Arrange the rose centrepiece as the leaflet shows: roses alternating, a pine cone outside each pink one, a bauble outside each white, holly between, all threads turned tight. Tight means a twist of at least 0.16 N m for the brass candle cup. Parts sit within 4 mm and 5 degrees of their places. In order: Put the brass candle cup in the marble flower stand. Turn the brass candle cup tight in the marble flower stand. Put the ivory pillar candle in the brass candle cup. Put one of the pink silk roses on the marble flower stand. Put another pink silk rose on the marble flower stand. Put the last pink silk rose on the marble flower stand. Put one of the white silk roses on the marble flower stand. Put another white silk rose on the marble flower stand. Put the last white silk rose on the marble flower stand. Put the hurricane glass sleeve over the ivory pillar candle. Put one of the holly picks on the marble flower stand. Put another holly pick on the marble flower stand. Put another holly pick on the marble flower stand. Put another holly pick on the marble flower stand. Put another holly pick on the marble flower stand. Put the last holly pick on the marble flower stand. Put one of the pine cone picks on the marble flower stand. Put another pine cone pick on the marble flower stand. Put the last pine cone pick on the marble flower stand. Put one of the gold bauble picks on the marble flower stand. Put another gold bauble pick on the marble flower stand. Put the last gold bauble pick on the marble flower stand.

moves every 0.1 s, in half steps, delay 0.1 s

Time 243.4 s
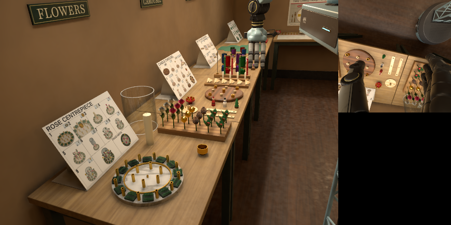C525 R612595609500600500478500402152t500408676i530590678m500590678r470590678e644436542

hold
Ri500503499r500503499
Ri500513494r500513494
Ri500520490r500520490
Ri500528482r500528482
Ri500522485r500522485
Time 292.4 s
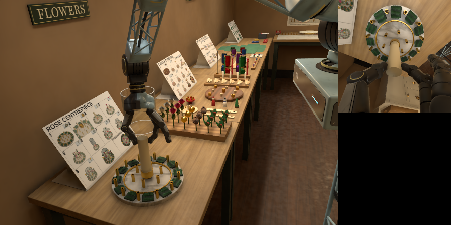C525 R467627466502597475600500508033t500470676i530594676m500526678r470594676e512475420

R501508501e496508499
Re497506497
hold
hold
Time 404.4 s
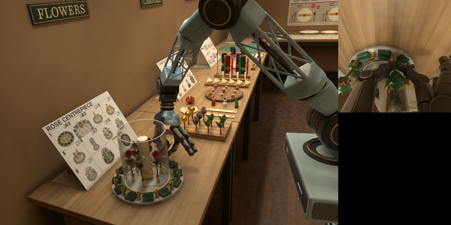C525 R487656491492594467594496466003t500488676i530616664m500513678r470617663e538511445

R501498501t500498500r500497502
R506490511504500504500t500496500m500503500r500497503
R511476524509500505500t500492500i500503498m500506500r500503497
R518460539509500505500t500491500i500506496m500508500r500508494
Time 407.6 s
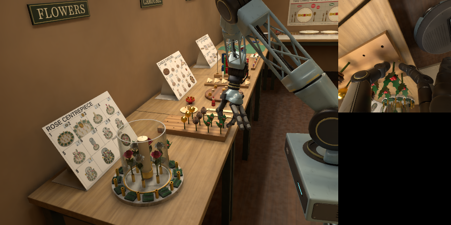C525 R562660556476595482560500420021t500477676i530622659m500521678r470624657e557513489

R496504496
hold
hold
hold
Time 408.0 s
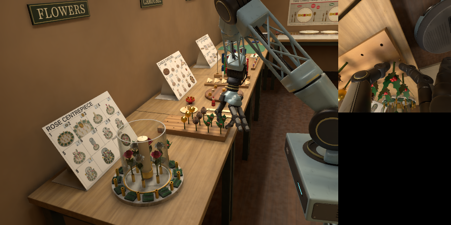C525 R560662555475595482559500420021t500477676i530622659m500521678r470624657e557513489

R499498499t500503500i500503497m500498500
R497496500t500506500m500494500
hold
Rt500506500i500503497m500494500
Rt500506500m500494500
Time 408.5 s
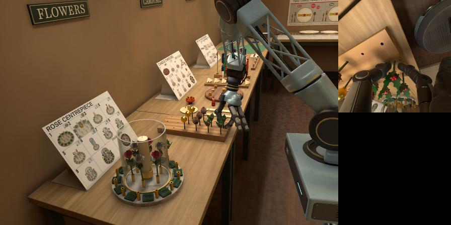C525 R560661555475595482560500420012t500481676i530621660m500516678r470624657e556513488

Rt500506500m500494500
Rt500506500m500494500
Rt500502499m500498499
Rt500502499i500502498m500496498r500498502
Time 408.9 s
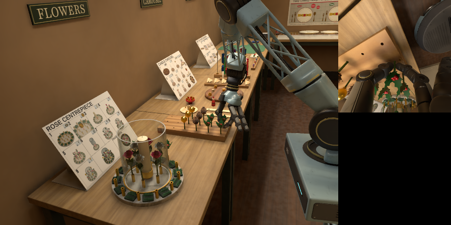C525 R560661555475595482559500420003t500486677i530621661m500512679r470624657e557513488

R500498500i500501499r500495504
R501482499i500500499r500494505
R501462499t500502499i500501499r500494505
R499436499
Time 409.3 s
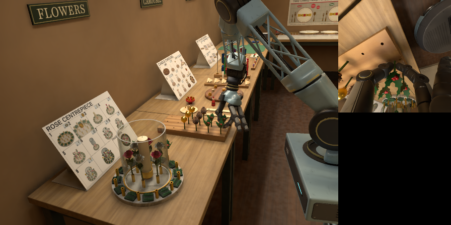C525 R560659555476595482560500420003t500486676i530618663m500512678r470620661e558511487

R493418499500498500500
R473406497500492500500
R449406493500486500500
R421422491500478500500e494480451
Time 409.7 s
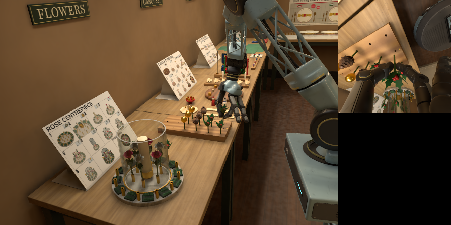C525 R558645554476595482561500421002t500486676i530617664m500512678r470617663e561505479

R401440489497470500500
R385460491497458500500
R381472492500448500500
R379482491500442500500
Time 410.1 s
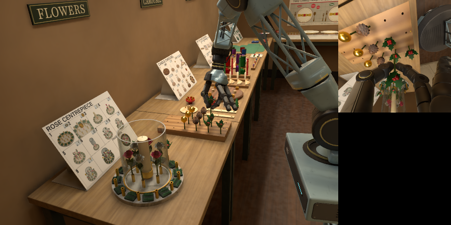C525 R537631552481595476578500438002t500486676i530617664m500512678r470617663e557504471

R378488489499442501500
R378494489499442501500
R379498488499440501500
R379498479499440501500
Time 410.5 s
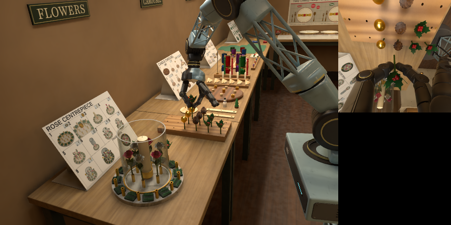C525 R513629550493595470597499475002t500486676i530617664m500512678r470617663e548511472

R380500472499440501500
R384498462500442503500
R387498454500442503500
R392498445500442500500
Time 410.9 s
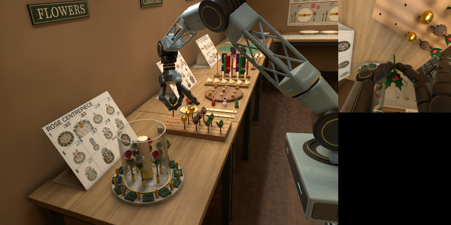C525 R490628544505595469599500517002t500486676i530617664m500512678r470617663e539519472

R396498438500440500500
R403498428499440501500
R409498419499440501500
R415498412499440501500
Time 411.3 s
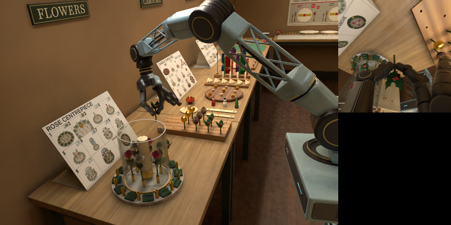C525 R472628533516595473586500551002t500486676i530617664m500512678r470617663e532524468

R421500406500440500500
R429498403500440500500e470516441
R433498399500442500500
R437500394500442500500
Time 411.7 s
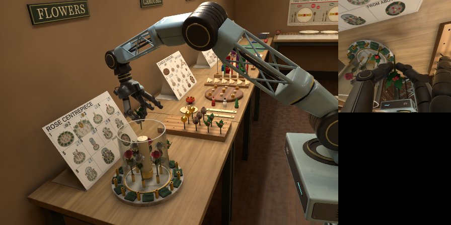C525 R456628514526595482557500582002t500486676i530617664m500512678r470617663e526528459

R440502394500442500500
R440506394499448501500
R442512396499456501500
R447522395500464500500
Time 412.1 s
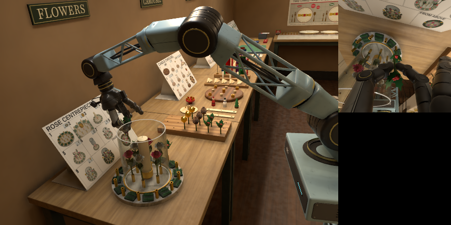C525 R443628491531595494517500599002t500486676i530617664m500512678r470617663e521531445

R453530401501474501500
R469540422500484503500
R486542451
R497534480499498501500
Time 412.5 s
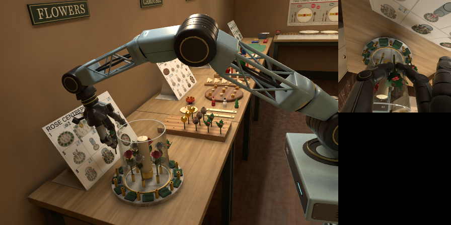C525 R435635473531595500500500600002t500486676i530617664m500512678r470617663e518535436

R500526492
R500514500
R500508500
hold
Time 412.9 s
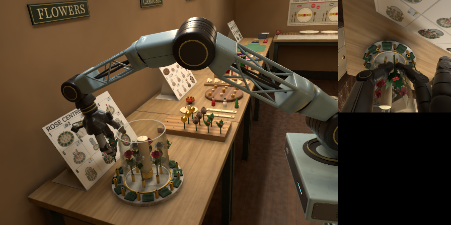C525 R434640471531595500500500600002t500486676i530617664m500512678r470617663e517536436

hold
hold
R499506499504500498500
R496516496507500498500
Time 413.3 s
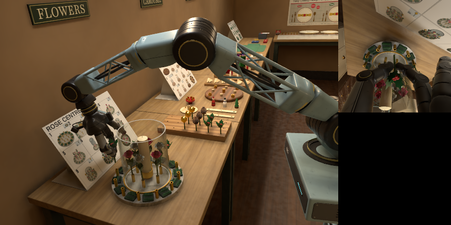C525 R434640471531595500500500600002t500486676i530617664m500512678r470617663e517536436

R494528495508500497500
R497530497508500497500
R499528499
R500524500503500500500
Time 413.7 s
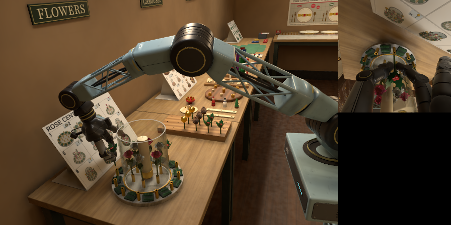C525 R434646470533594505500495600002t500486676i530617664m500512678r470617663e514540433

R503518500
R507516501
R504520498
R500524500
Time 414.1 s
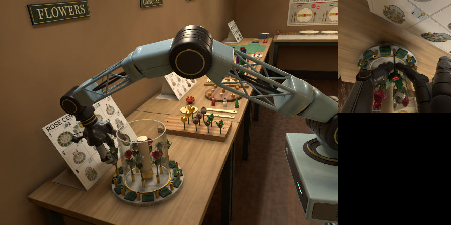C525 R434650471532594506500494600002t500486676i530617664m500512678r470617663e514541433

R497530500
R499532501
R500528500
R500520500
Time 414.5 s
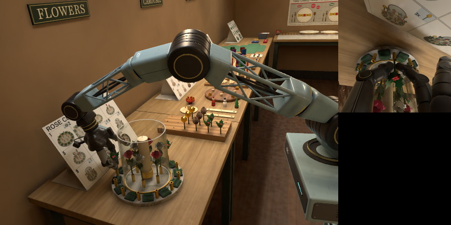C525 R434656471533594506500494600002t500486676i530617664m500512678r470617663e512544433

R500510500
hold
hold
R500500500i500502498m500497499r500499501
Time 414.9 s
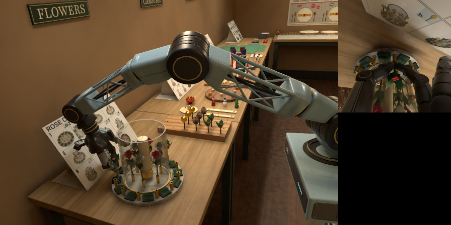C525 R434657471532594506500494600002t500486676i530617664m500512678r470617663e512545433

R501498499t500501500i500501499m500499500r500499500
Rt500499500i500501500m500501500r500500499
Rr500501499
Rt500499500m500501500
R499498501t500498500i500501500m500501500r500501500
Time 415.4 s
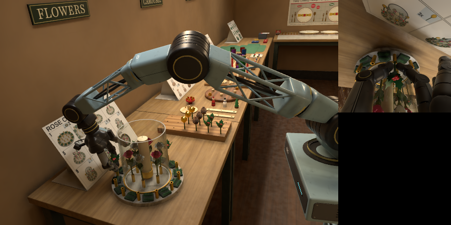C525 R434657470532594506500494600005t500485676i530616664m500513679r470617663e512544433

R487488502493500502500t500496500i500501500m500503500
R475474504487500505500t500493500i500502498m500506500r500502499
R455456504t500492500i500505496m500508500r500504497
R446440502496500502500i500506495r500505496
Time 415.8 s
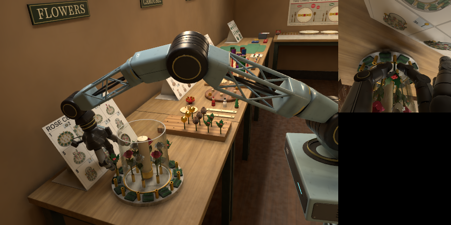C525 R431653471531595501500499600013t500481676i530617663m500517679r470619662e512545436

R452426499i500505495r500504496
R473422505i500503497m500501499r500503497
R505432524r500502498
R530454544
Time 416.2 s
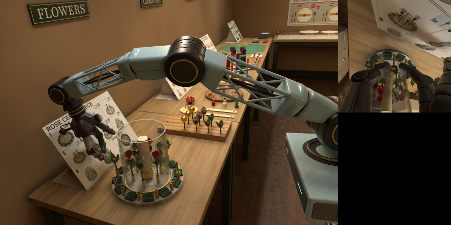C525 R423639471530595500500500600022t500476676i530623658m500521678r470621661e510548439

R552476571t500500499r500503497
R562486586499498499500r500505496
R568496591500492500500
R568500591500486500500
